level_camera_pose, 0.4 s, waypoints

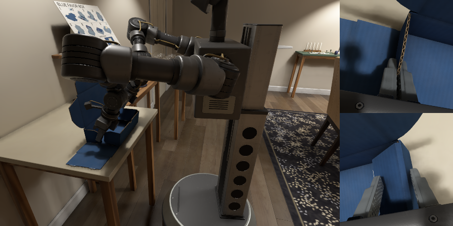R -259 417 909, -56 83 -6, 18 19 97, 42. L -292 449 703, -45 89 8, 18 0 98, 3. Base. Camera 1242, 0 43 90, 100 -1 0
R435604477444583494518519597042 L427612426455589508518500598003 B500500500

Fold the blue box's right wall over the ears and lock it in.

R434611477445583510518501598034 L427615426455589509519500598001
